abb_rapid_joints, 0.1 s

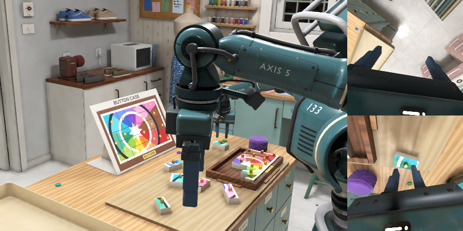R joints 95 79 -126 50 -77 63 -117, 347 -736 942, -1 -17 -99, 100 -5 0, 30. L joints -4 122 18 91 123 -101 11, 372 451 1290, 0 0 -100, 0 100 0, 110. Torso joints 487. Base. Camera 328 1016 1569, 13 -95 -30, -99 -15 2
T_ROB_R: MoveAbsJ [94.7,78.6,-126.4,49.5,-76.9,62.5,-116.9], vmax, fine, tool0;
T_ROB_R: g_MoveTo 30.5;
T_ROB_L: MoveAbsJ [-4.2,122.0,18.5,90.8,122.8,-101.0,10.6], vmax, fine, tool0;
T_ROB_L: g_MoveTo 110.0;
Set_torso [487.2];
Set_base [0.0,0.0,0.0];

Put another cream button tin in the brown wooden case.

T_ROB_R: MoveAbsJ [93.3,77.6,-126.5,47.8,-75.7,61.5,-117.7], vmax, fine, tool0;
Set_base [-0.1,0.0,0.0];
